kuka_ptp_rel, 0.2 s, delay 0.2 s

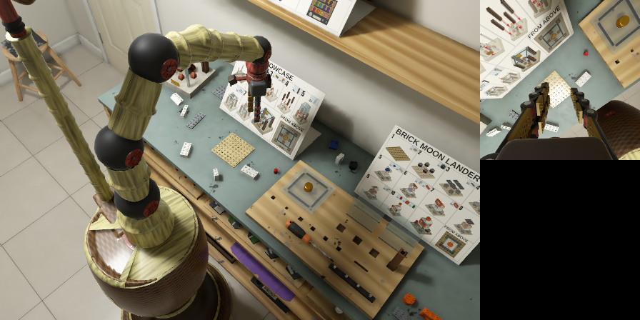R joints -11 2 28 93 1 56 40, 548 102 248, 0 1 -100, -49 -87 -1, 40. Torso joints 216. Base. Camera -80 -640 1298, 35 47 -81, 79 -61 -1

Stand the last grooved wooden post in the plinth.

PTP_REL {A1 6.07, A2 0.58, A3 -0.08, A4 -0.52, A5 0.03, A6 -0.08, A7 -1.06}
